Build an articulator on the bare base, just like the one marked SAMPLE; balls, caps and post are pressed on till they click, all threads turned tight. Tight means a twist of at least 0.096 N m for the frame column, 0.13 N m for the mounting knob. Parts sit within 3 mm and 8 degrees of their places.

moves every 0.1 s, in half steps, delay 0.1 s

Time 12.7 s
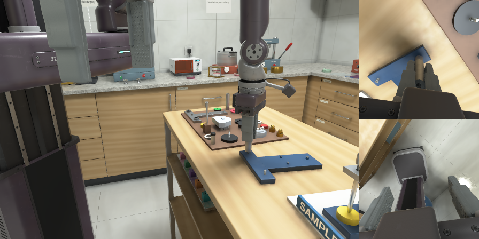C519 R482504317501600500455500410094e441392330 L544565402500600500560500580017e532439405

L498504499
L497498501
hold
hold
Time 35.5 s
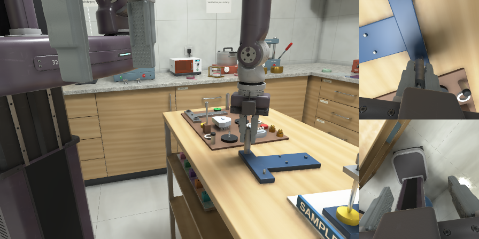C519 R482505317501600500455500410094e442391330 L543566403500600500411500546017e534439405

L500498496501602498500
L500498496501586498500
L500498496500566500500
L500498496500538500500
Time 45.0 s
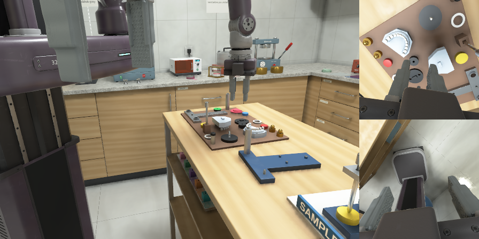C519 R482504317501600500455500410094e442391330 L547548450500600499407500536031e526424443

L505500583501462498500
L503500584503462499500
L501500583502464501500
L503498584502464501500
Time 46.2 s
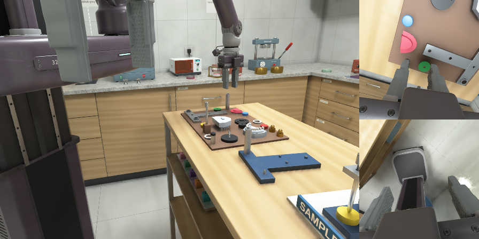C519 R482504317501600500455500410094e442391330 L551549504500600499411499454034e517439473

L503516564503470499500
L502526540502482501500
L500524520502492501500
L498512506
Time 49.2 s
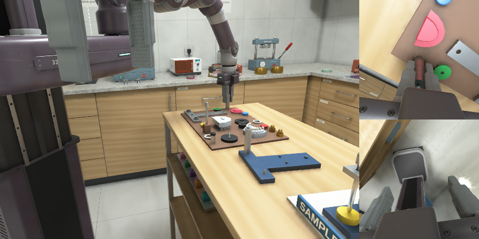C519 R482504317501600500455500410094e442391330 L552566513500600500420500440017e518458479

L497452453500484500500
L495458426500474500500
L494466408499468502500
L495476402497466501500
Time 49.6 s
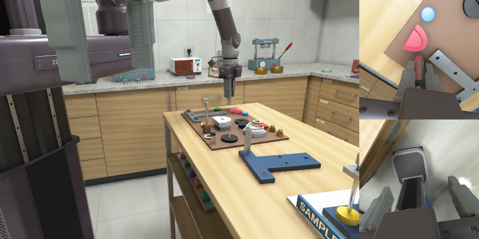C519 R482504317501600500455500410094e442391330 L551558499500600501432501427017e520444472

L495482400497464501500
L495482400498464499500
L493482401498466499500
L493482401497466501500
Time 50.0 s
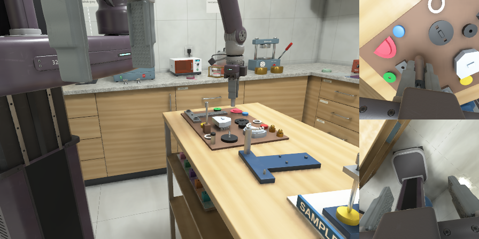C519 R482504317501600500455500410094e442391330 L550554477500600501454501411017e524434460

L493482401497464501500
L495482402498464499500
L495482400498464499500
L494482399497466501500
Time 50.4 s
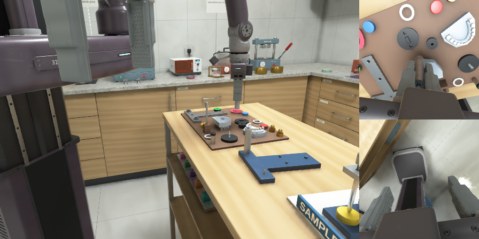C519 R482504317501600500455500410094e442391330 L550551456500600501479501402017e526428447

L494482399497466501500
L494482399498464499500
L493482401498464499500
L493482401496464500500
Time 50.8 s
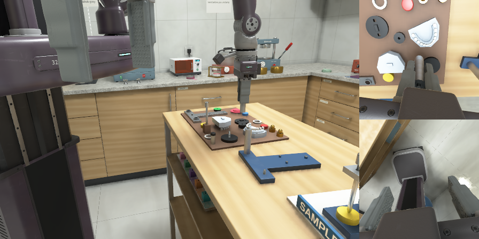C519 R482504317501600500455500410094e442391330 L548547435500600501506501400017e527423431

L494482399496466500500
L495482400498466499500
L495484400498464499500
L494486399497464501500
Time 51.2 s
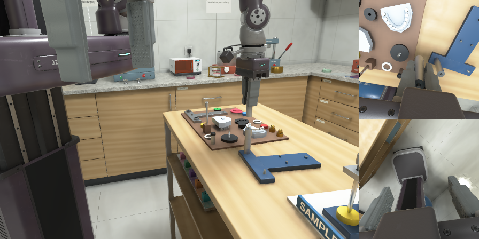C519 R482504317501600500455500410094e442391330 L548544414500600501532501405017e525420415

L493498401497466501500
L495512402498466499500
L494530404498466499500
L494544408498468499500
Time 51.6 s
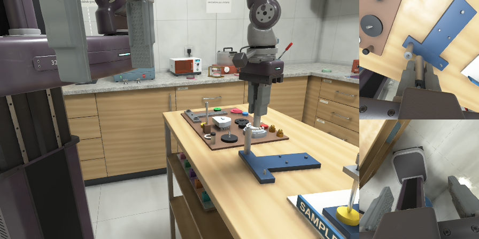C519 R482504317501600500455500410094e442391330 L547546393500600501555501417017e524423400

L495552415497470501500
L496550424496472500500
L496542444496480498500
L495532465498488499500
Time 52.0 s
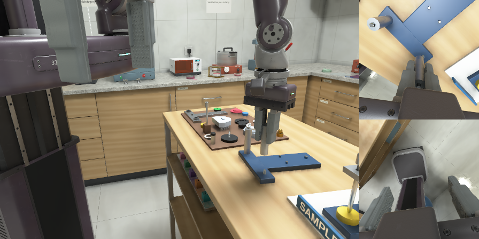C519 R482505317501600500455500410094e442391330 L546557377500600500571501429017e525434388

L496516483498494499500
hold
hold
hold
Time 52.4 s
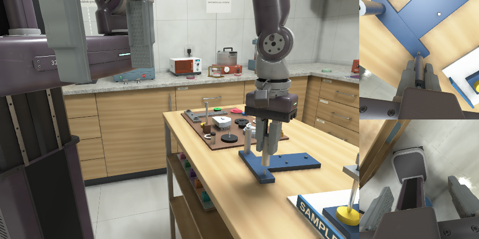C519 R482504317501600500455500410094e442391330 L546559375500600500573500431017e526436386

hold
hold
L499500502
L501500503
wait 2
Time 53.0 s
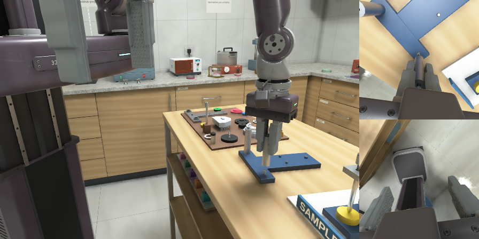C519 R482505317501600500455500410094e442391330 L546560375500600500573500431017e526436386

hold
L497500501
L497504501
L497508503
L497510503
L497508501
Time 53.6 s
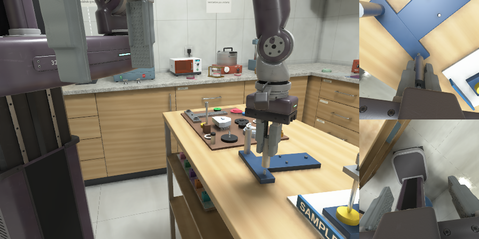C519 R482505317501600500455500410094e442391330 L546561375500600500573500431017e527438386

L497508501
L497508501
L497508501
L499506502
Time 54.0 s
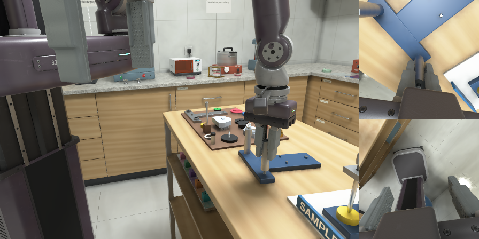C519 R482504317501600500455500410094e442391330 L546563375500600500573500431017e527439386

L497498501
hold
L498494499
hold
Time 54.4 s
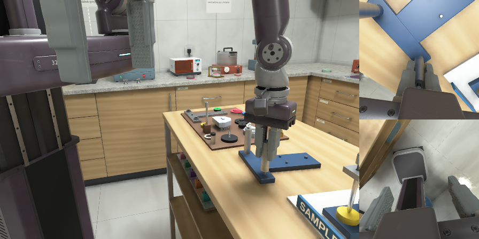C519 R482505317501600500455500410094e442391330 L546563375500600500573500431017e527439386

hold
hold
hold
L499500502
hold
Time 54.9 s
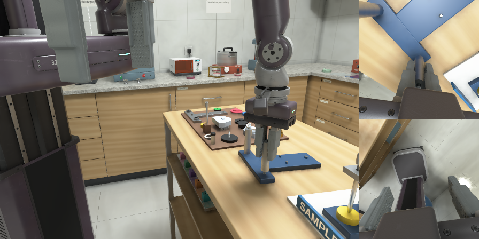C519 R482504317501600500455500410094e442391330 L546563375500600500573500431017e527439386

hold
L497500501
hold
L498498499
L498500499
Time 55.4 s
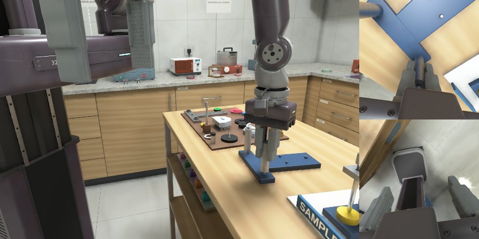C519 R482505317501600500455500410094e442391330 L546564376500600500573500431017e527440386

L498504499
L497508501
L497508501
hold
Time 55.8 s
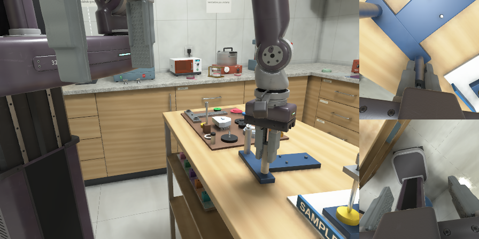C519 R482504317501600500455500410094e442391330 L546565375500600500573500431017e528441386

hold
L498502499501522498500
L498502499501548498500
L497502501501574498500
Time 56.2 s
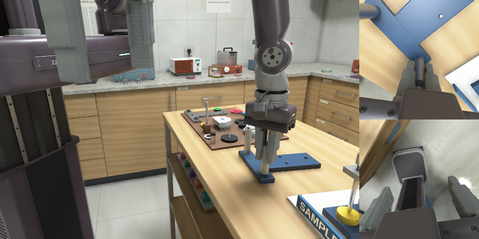C519 R482504317501600500455500410094e442391330 L546565375500600500564500423017e528441386

L497502501501594498500
L497502501501602498500
L497502501501604498500
L497502501501604498500
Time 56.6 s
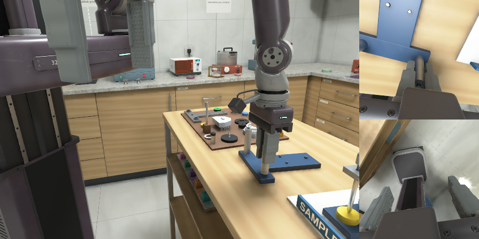C519 R482505317501600500455500410094e442391330 L546565376500600500500500400017e528441386

L497502501501606498500
L497502501501606498500
L497502501501604498500
L497502501501604498500
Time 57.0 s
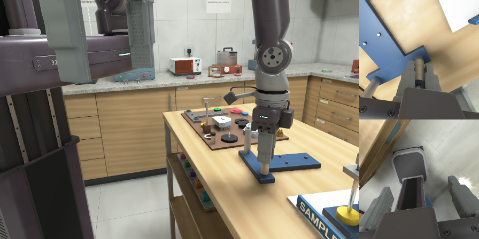C519 R482504317501600500455500410094e442391330 L546565376500600500428500430017e527441386

L497502501501604498500
L497502501501604498500
L497502501501606498500
L497502501501606498500
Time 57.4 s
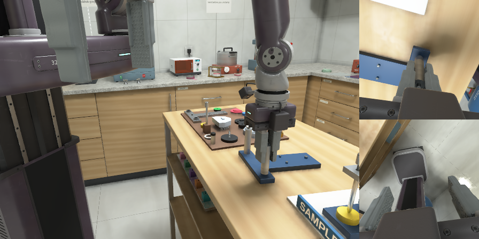C519 R482504317501600500455500410094e442391330 L546565376500600500400500502017e527441386

L497502501501606498500
L497502501501604498500
L497502501501604498500
L497502501501606498500
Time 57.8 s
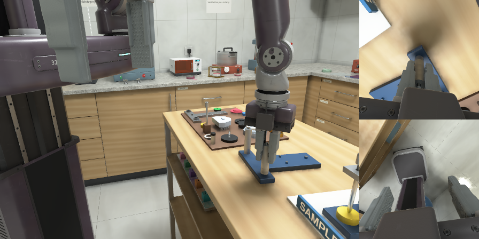C519 R482504317501600500455500410094e442391330 L546565376499600500431499572017e527441386

L497502501499602497500
L497502501499584497500
L497502501501562498500
L497502501499532497500
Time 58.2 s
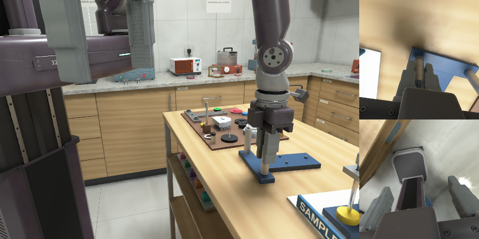C519 R482505317501600500455500410094e442391330 L546565376499600500492500600017e527441386

L497502501499510497500
hold
hold
L497498501500500500500
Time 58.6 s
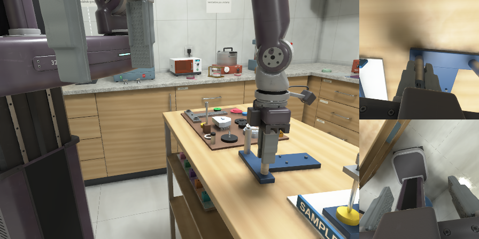C519 R482505317501600500455500410094e442391330 L546565376500600500501500600017e527441386

hold
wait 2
L497500501500478500510
L497502501500454500500
L497502501498428499500
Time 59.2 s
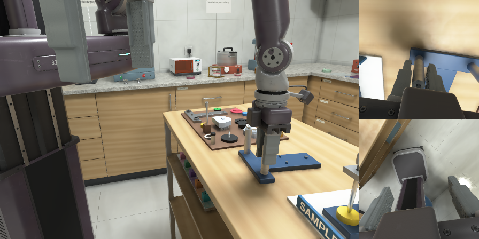C519 R482504317501600500455500410094e442391330 L546566376500600500484500599027e527442386

L499500502498408499500
L500498500500402500500
L500498500500400500500
L497498501500398500500
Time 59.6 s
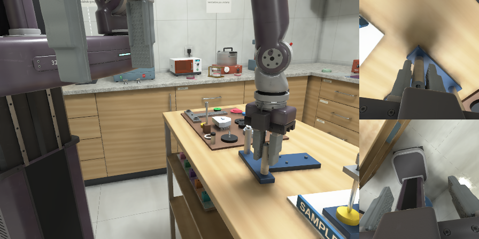C519 R482504317501600500455500410094e442391330 L546566376500600500422500563027e527442386

L497498501500398500500
L498498499500398500500
L498498499497400501500
L497498501497398501500
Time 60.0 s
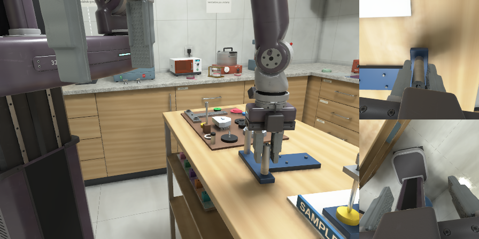C519 R482504317501600500455500410094e442391330 L546566375500600500400500490027e527442386

L499500502500398500500
L499500502500398500500
L497498501499400502500
L498498499499398502500
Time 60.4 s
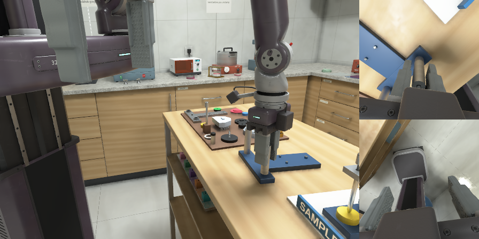C519 R482504317501600500455500410094e442391330 L546566376500600500436500423027e527442386

L497498501500398500500
L497498501498400499500
L497498501498400499500
L497498501500398500500
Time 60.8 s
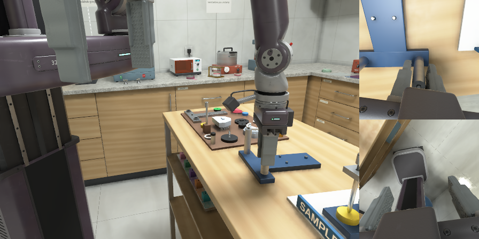C519 R482504317501600500455500410094e442391330 L546566376500600500508500400027e527442386

L500498500500398500500
L500498500498398499500
L498498499498398499500
L497498501497400501500
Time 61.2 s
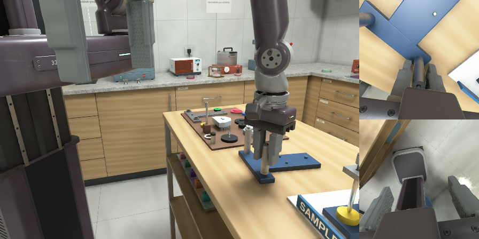C519 R482505317501600500455500410094e442391330 L546566375500600500575500434027e527442386

L497498501497398501500
L497498501500398500500
L497500501500400500500
L499500502500398500500
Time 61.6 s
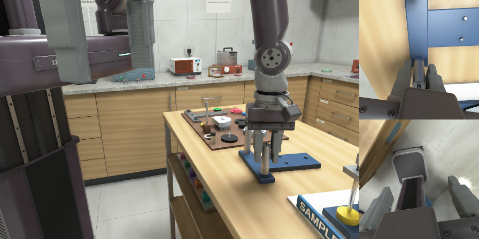C519 R482504317501600500455500410094e442391330 L546566376500600500600500505027e527442386

L499498502500402500500
L497498501498420499500
L498498499498446499473
L498498499500490500500
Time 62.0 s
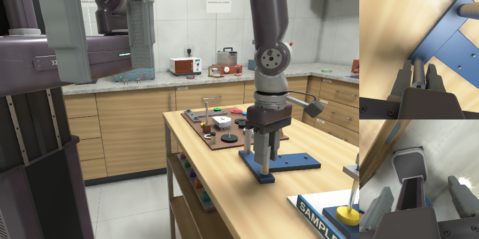C519 R482504317501600500455500410094e442391330 L546566376500600500579500561019e527442386

L497498501500534500500
L497498501500570500500
Re503502499 L497498501503592499500e506498496
L497498501503602499500
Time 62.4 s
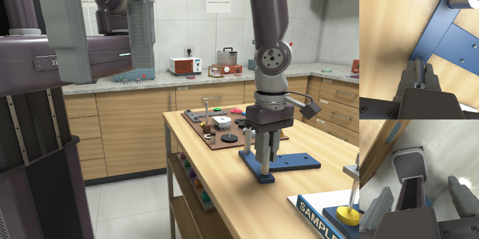C519 R482505317501600500455500410094e442391330 L546566376500600500598500519017e527442386

L497498501501602498500
L497498501501602498500
L497498501501602498500
L497498501501602498500
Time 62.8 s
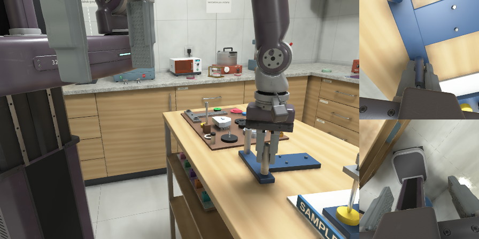C519 R482505317501600500455500410094e442391330 L546566376499600499584500445017e527442386

L497498501501602498500
L497498501501602498500
L497498501502602496500
L497498501502602496500
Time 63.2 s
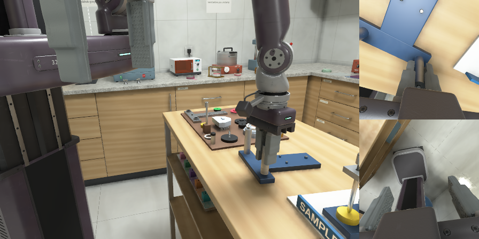C519 R482505317501600500455500410094e441391330 L546566376499600500521500402017e527442386

L497498501501600498500
L497498501501602498500
L497498501501602498500
L497498501501600498500
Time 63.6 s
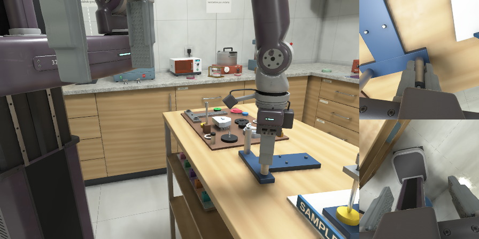C519 R482505317501600500455500410094e441391330 L546566375500600500447500415017e527442386

L497498501501602498500
L497498501501602498500
L497498501501600498500
L497498501501602498500
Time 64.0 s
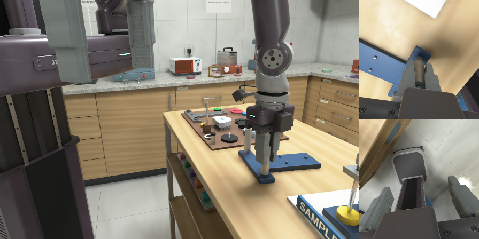C519 R482505317501600500455500410094e442391330 L546566375499600500403500477017e527442386

L497498501501602498500
L497498501501602498500
L499498502501600498500
L499498502499602497500
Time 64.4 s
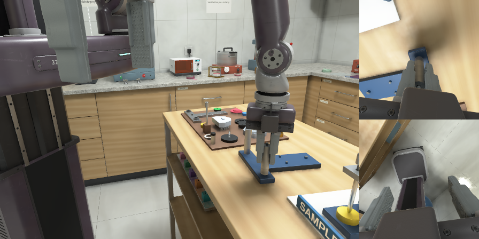C519 R482505317501600500455500410094e442391330 L546566375499600500414499552017e527442386

L499498502499602497500
L499498502501602498500
L499498502501596498500
L499498502499580497500
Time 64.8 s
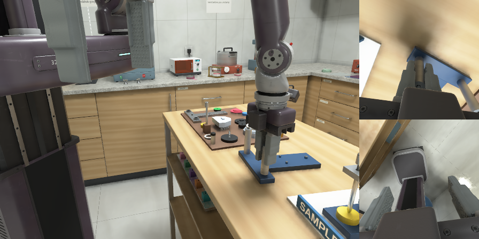C519 R482505317501600500455500410094e442391330 L546566376499600500473500596017e527442386

L499498502499558497500
L499498502501532498500
hold
hold
